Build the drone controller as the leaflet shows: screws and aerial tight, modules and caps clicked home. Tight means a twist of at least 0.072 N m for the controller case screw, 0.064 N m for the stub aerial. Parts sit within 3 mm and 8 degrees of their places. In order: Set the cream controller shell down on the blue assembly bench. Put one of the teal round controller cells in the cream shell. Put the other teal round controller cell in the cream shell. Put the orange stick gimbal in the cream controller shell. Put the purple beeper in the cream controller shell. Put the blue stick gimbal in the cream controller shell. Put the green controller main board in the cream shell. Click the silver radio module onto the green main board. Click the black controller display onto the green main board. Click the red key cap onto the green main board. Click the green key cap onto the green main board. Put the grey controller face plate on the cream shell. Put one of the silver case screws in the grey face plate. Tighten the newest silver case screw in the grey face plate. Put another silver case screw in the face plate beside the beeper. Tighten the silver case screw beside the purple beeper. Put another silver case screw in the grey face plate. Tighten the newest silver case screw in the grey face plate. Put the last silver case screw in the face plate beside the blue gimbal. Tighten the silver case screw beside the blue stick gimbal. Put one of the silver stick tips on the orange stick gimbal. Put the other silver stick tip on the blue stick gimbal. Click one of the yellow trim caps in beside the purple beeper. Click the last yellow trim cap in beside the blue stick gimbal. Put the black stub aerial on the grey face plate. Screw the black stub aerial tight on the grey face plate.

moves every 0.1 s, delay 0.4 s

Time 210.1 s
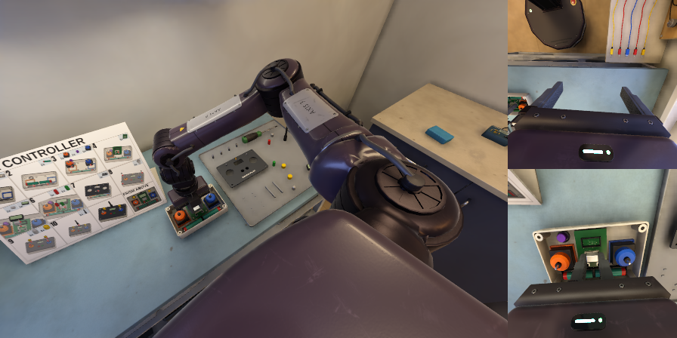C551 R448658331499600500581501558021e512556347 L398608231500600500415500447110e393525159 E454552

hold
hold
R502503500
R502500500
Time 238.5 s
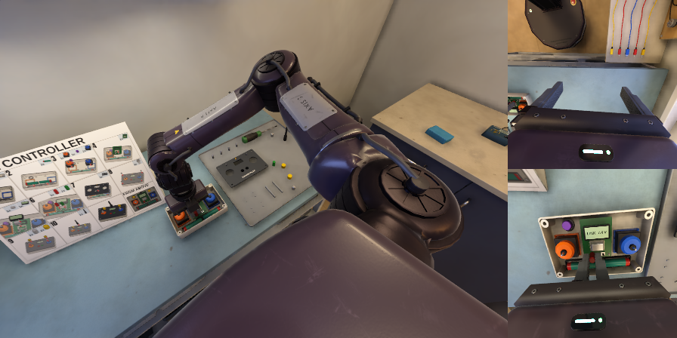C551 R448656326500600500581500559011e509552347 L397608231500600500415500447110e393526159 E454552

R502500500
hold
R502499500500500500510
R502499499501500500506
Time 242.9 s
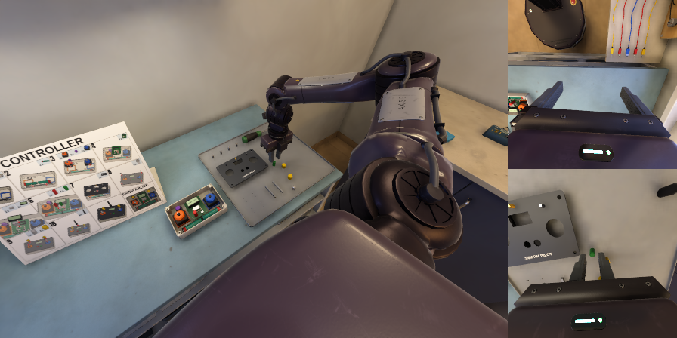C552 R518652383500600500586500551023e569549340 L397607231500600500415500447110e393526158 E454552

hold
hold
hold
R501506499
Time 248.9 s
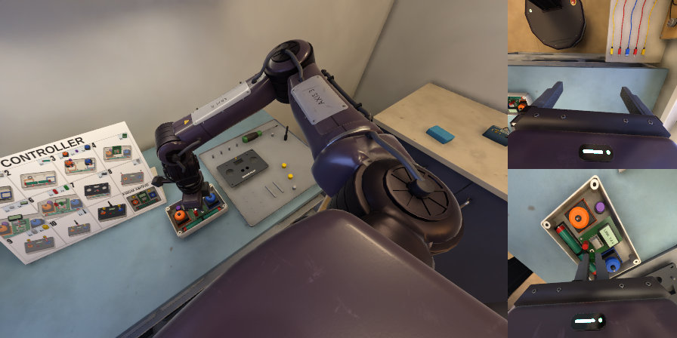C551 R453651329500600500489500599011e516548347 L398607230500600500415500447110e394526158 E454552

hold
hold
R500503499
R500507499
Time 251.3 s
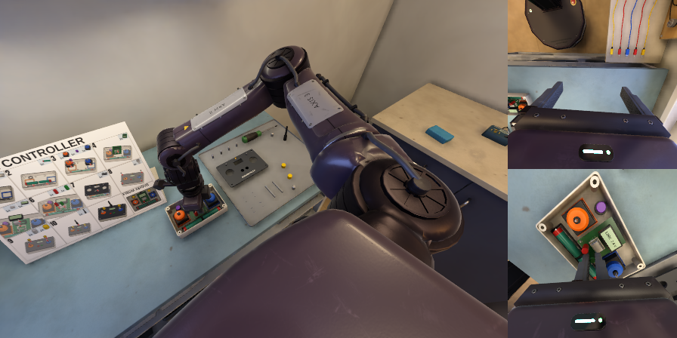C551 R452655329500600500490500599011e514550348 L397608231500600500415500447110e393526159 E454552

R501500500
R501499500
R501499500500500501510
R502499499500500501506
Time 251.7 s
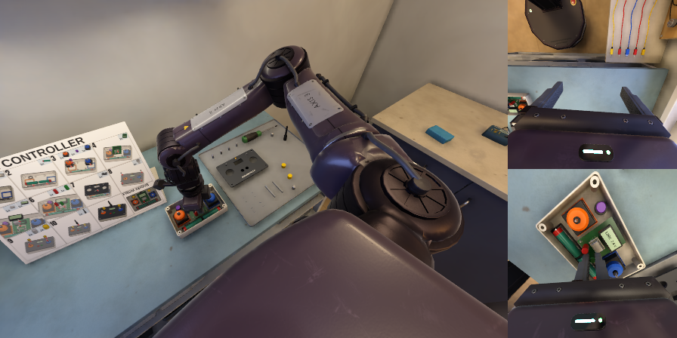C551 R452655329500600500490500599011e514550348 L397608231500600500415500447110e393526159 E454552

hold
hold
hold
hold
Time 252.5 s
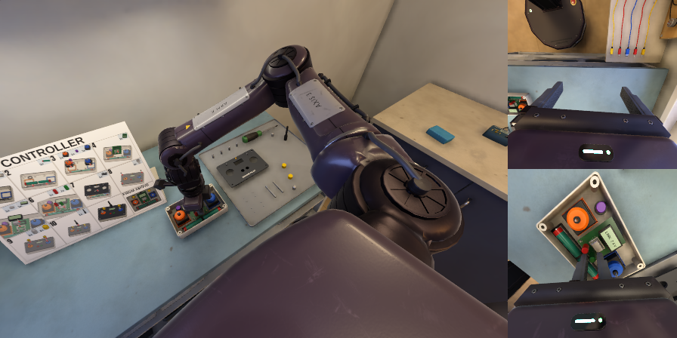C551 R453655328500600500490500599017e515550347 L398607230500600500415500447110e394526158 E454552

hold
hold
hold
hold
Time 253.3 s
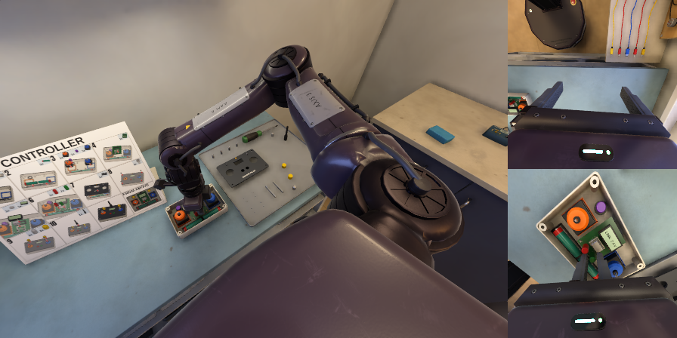C551 R453655328500600500490500599017e515550347 L398607230500600500415500447110e394526158 E454552

hold
hold
hold
hold
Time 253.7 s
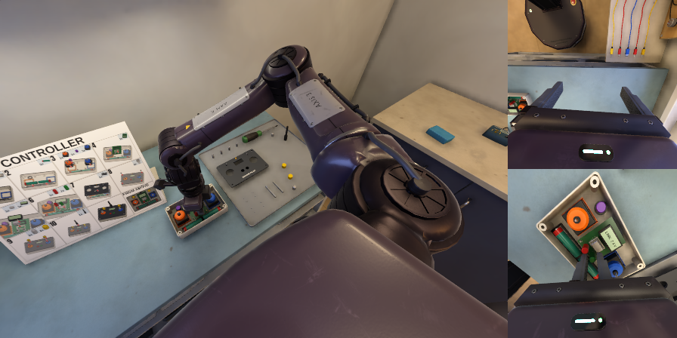C551 R453655328500600500490500599017e515550347 L398607230500600500415500447110e394526158 E454552

hold
hold
hold
hold
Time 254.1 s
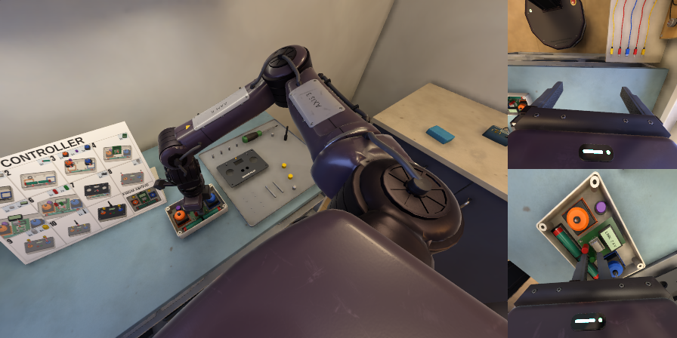C551 R453655328500600500490500599017e515550347 L398607230500600500415500447110e394526158 E454552

R501490500
R502481501500502500500e502488500
R508478508500515500500
R515480517500529500540
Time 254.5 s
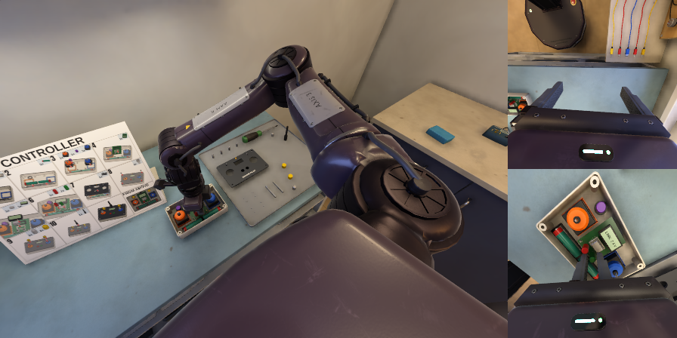C551 R453655328500600500490500599017e515550347 L398607230500600500415500447110e394526158 E454552

R520488523499538500540
R523496527499544500540
R523500528500546500540
R523500527500546499540
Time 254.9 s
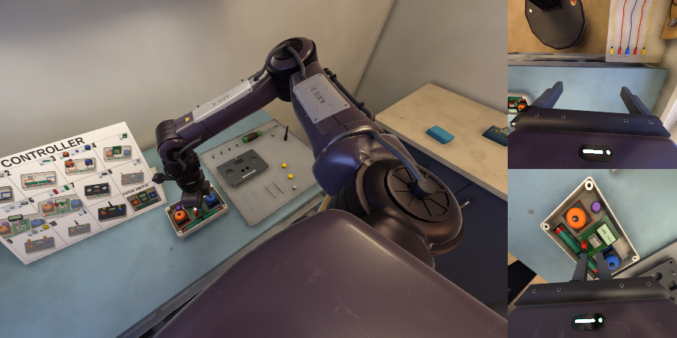C551 R454649330500600500500500600017e519546348 L398608230500600500415500447110e394526158 E454552

R522500526500545499540e520503500
R522500527501545500540e520502499
R522500527501546500533e520502499
R523500526500546500500
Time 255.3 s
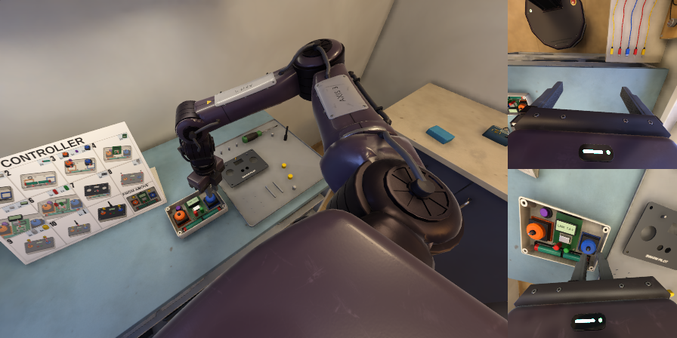C551 R463646341499600499560501580027e531548349 L398608230500600500415500447110e394526158 E454552

R523499526500545500500
R523500527500545500500
R522500527500546500500
R521500525500544500500
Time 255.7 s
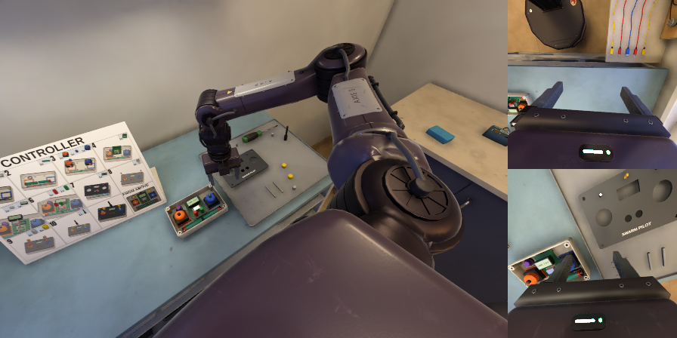C551 R473646354500600500598500522084e542549349 L398608230500600500415500447110e394526158 E454552

R519505521500538499500
R515510517500530499500
R508513509500516500500
R502512502e497501500
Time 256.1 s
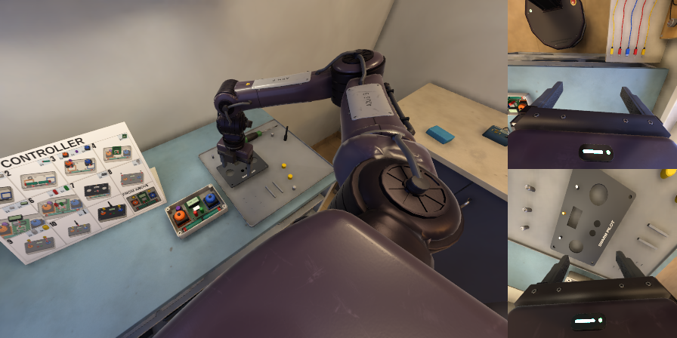C552 R482646366499600500588500453088e550552347 L398608230500600500415500447110e393526158 E454552

R500507499501500500500
hold
R500499498500500500500
hold
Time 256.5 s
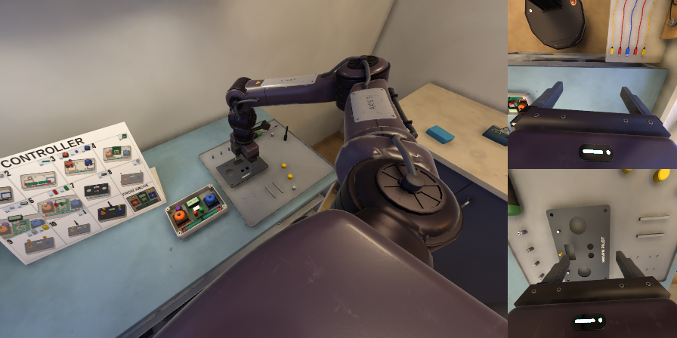C552 R489649373500600499560500420088e552554347 L398608230500600500415500447110e393526158 E454552

hold
hold
hold
hold
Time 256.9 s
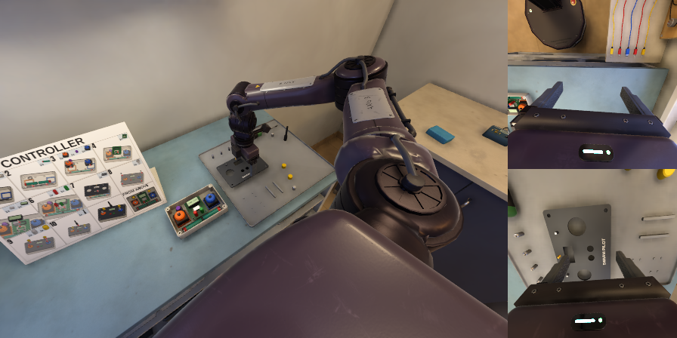C551 R489652373500600500559500419088e552554347 L398608230500600500415500447110e393526158 E454552

hold
R500506499
R500513499
R500514499
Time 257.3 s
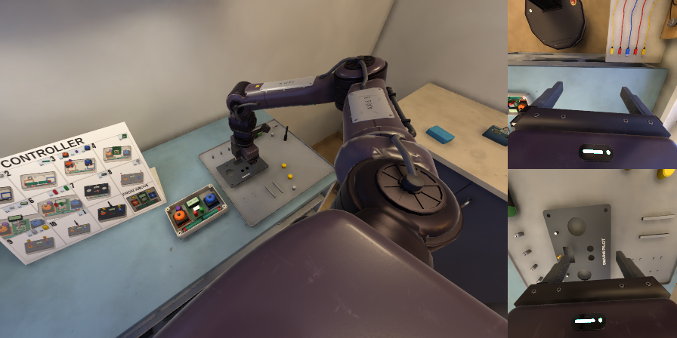C552 R489652373500600500559500419088e551554347 L398608230500600500415500447110e393526158 E454552

R500511499
R501506499
hold
hold
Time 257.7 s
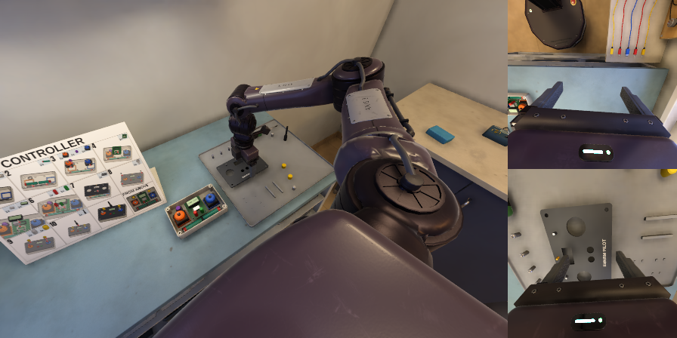C551 R488655373500600500559500419088e550555347 L398608230500600500415500447110e393526158 E454552

R501499499501500500460
R500499499501500500460
R500499499500500500460
hold
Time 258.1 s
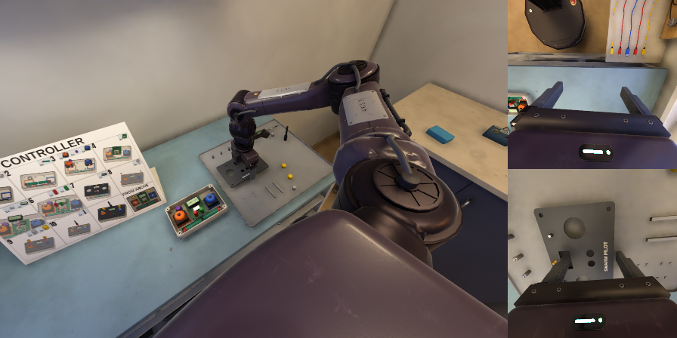C552 R489659373500600500559500419088e550556347 L398608230500600500415500447110e393526158 E454552

R501499499500500500460
R501499499500500500490
R501499499500500500490
R500499499500500500490
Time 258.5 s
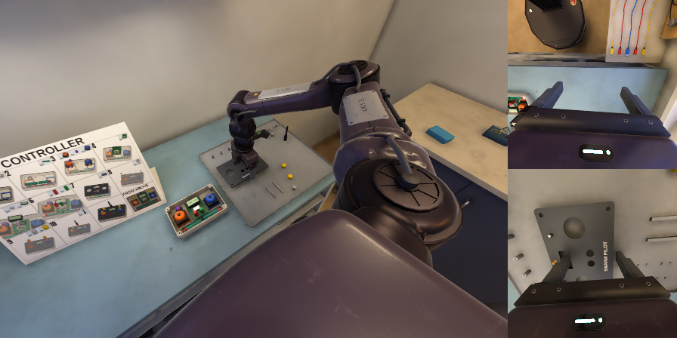C552 R488659373500600500559500419081e550556347 L398608230500600500415500447110e393526158 E454552

hold
hold
hold
hold
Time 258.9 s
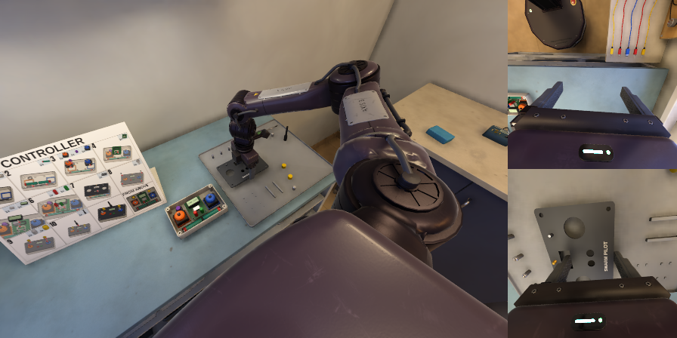C552 R489659373500600500559500419080e550556347 L398608230500600500415500447110e393526158 E454552

hold
hold
hold
hold
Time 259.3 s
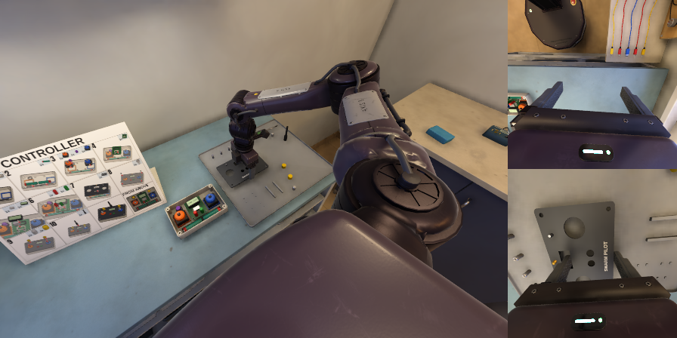C552 R488659373500600500559500419080e550556347 L398608230500600500415500447110e393526158 E454552

R500499498
hold
hold
hold
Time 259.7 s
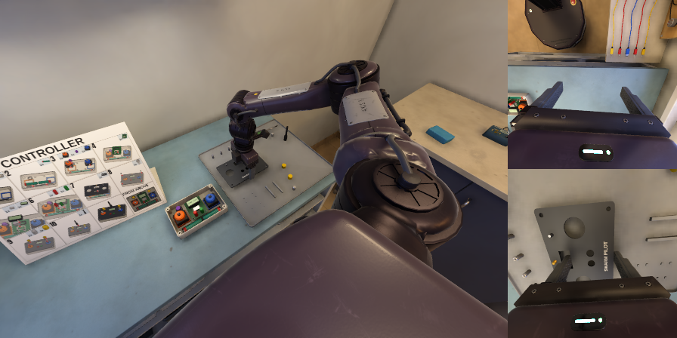C552 R488659373500600500559500419080e550556347 L398608230500600500415500447110e393526158 E454552

hold
hold
hold
hold
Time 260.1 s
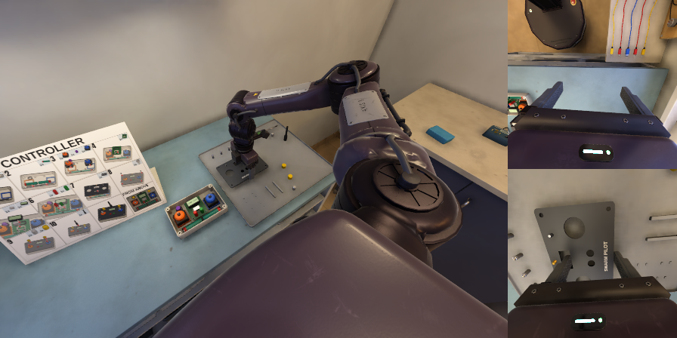C552 R488659373500600500559500419080e550556347 L398608230500600500415500447110e393526158 E454552

R500490499
R500480497
R497471490
R491467481
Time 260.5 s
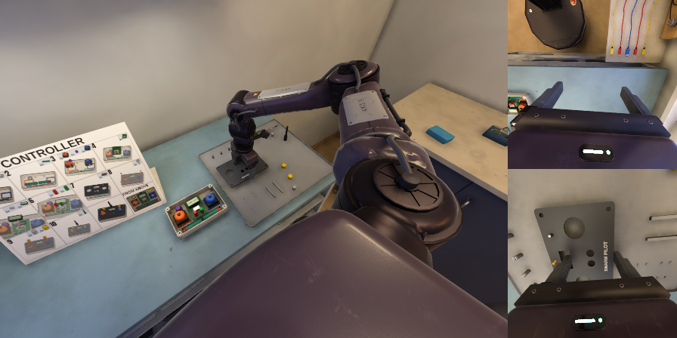C552 R488659373500600500559500419080e550556347 L398608230500600500415500447110e393526158 E454552

R484472469
R479481458e490493503
R476490451e482495505
R474495448e476494505
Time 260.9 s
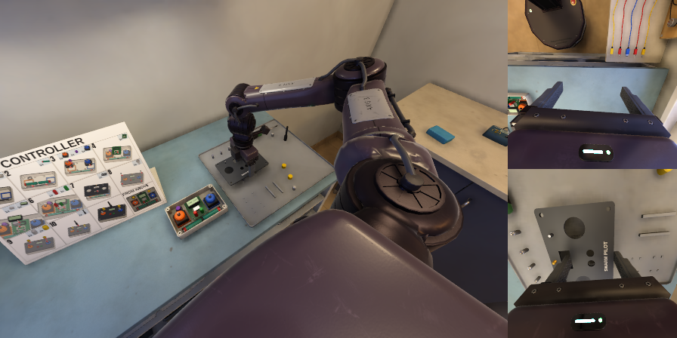C552 R488651371500600500559500419080e552554347 L398608230500600500415500447110e393526158 E454552

R474498448e470493505
R474499448e465490504
R474499448e461494502
R475500449e459498500
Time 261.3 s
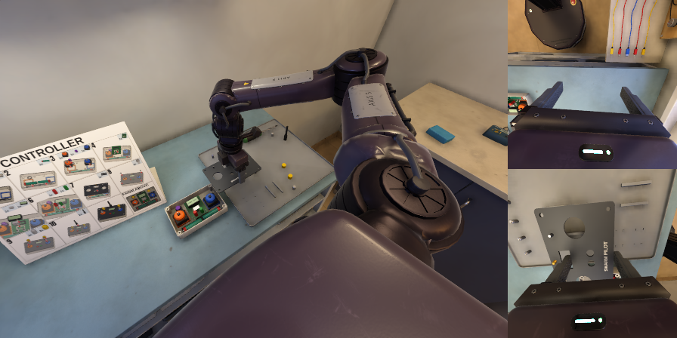C551 R479642354500600500559500419080e548551348 L398607230500600500415500447110e393526158 E454552

R478501454e458493497
R483502463e463492495
R490506478
R497509491
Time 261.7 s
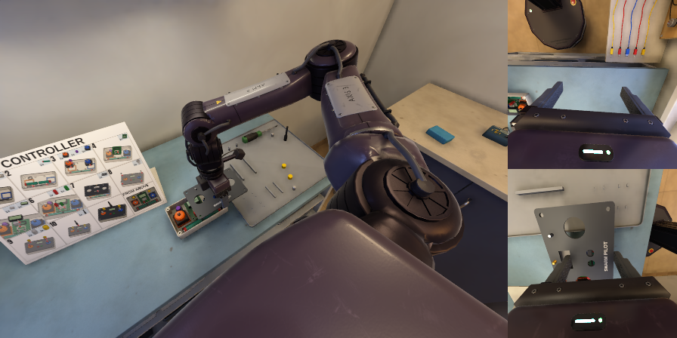C551 R467642331500600500559500419080e533548349 L398607230500600500415500447110e394526158 E454552

R500506498
hold
hold
R501499500
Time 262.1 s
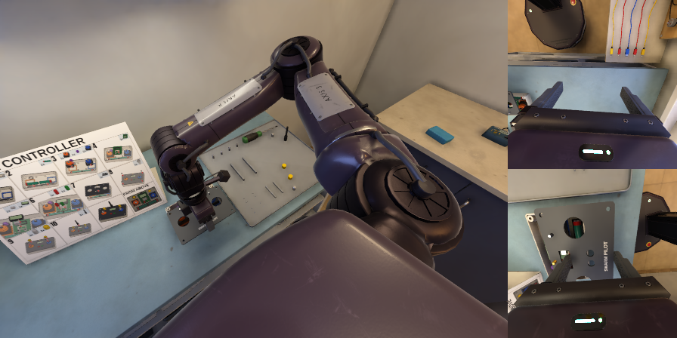C551 R459644316500600500559500419080e519547348 L398608231500600500415500447110e394526159 E454552

hold
hold
R502499501
hold
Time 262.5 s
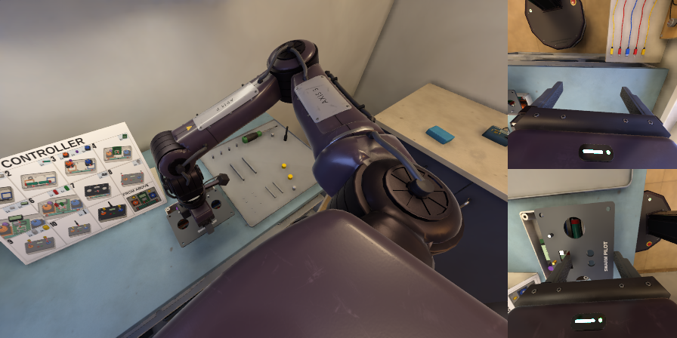C551 R459646315500600500559500419080e518548348 L398608230500600500415500447110e394526158 E454552

hold
R501500500
hold
hold
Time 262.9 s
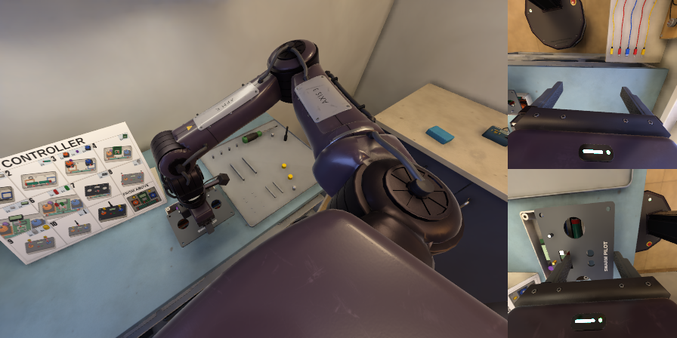C551 R459646315500600500559500419080e518548348 L398608230500600500415500447110e394526158 E454552

hold
hold
hold
R496500507
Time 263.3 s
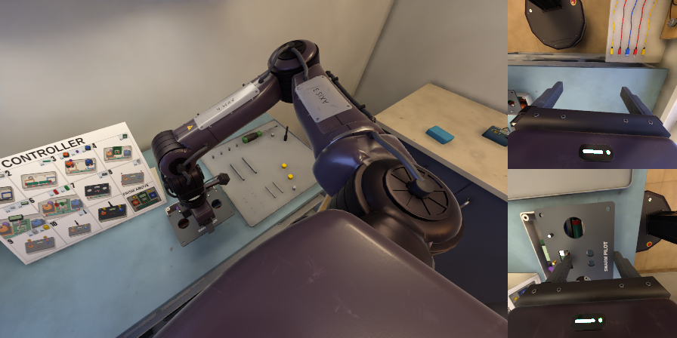C551 R459646315500600500559500419080e518548348 L398608230500600500415500447110e394526158 E454552

R490501515
R486502520
R485504521
R489506516
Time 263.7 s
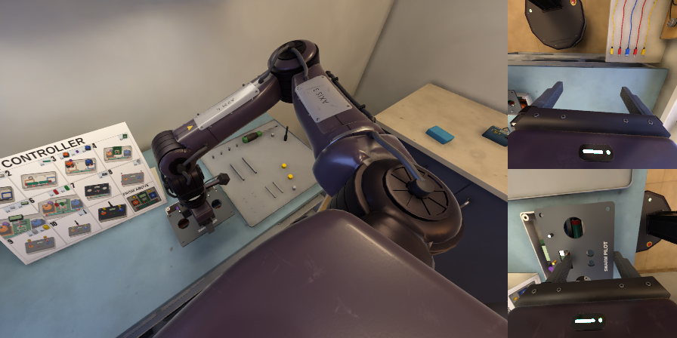C551 R459646315500600500559500419080e518548348 L398608230500600500415500447110e394526158 E454552

R495508509
R499510503
R501512500
R501511500
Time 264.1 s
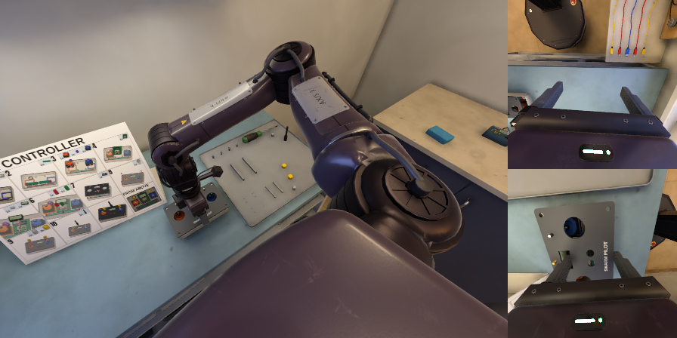C551 R453647323500600500559500419080e516548347 L398608231500600500415500447110e394526158 E454552

R501509500
R501505500
hold
hold
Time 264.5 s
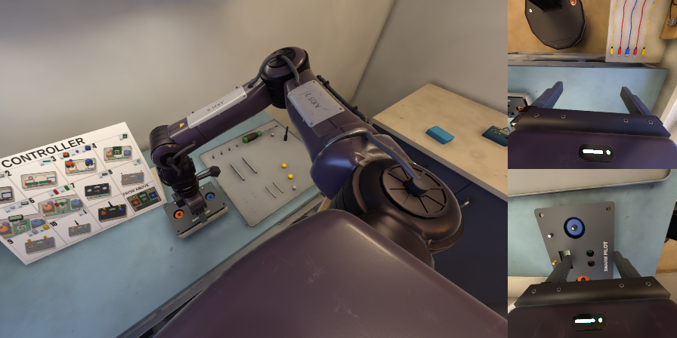C551 R451652326500600500559500419080e514551347 L398608230500600500415500447110e394526158 E454552

hold
hold
hold
R501500500500500500510
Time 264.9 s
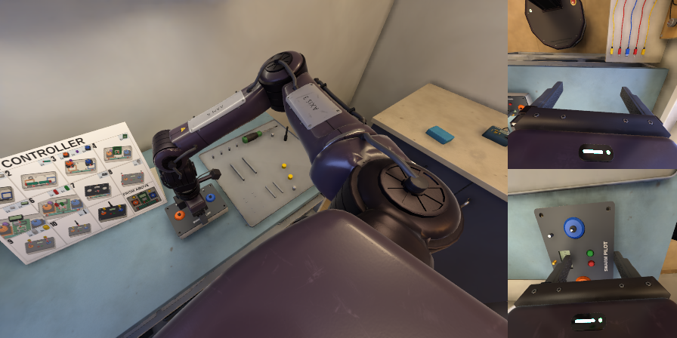C551 R451655326500600500559500419080e514552347 L398608230500600500415500447110e394526158 E454552

R501500500500500500507e497498500
Re497497501
hold
hold
